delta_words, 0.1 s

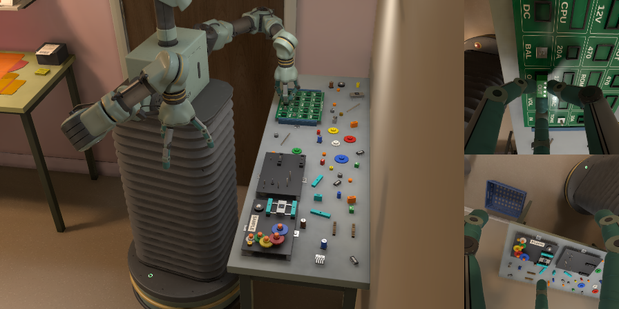R -176 843 1203, 0 100 0, 38 0 93, 142, tips 0 -82 147, 71 41 147, -71 41 147. L 172 1117 1909, 3 100 -2, 94 -2 34, 13, tips 0 15 146, 13 -7 146, -12 -7 146. Base. Camera 1164, -3 59 81, 100 4 0

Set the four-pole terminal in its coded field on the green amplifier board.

R right 0t500500500 L down 1 near 1 tipaway 0 close 13t500495498i494505496m506503497 B500500500
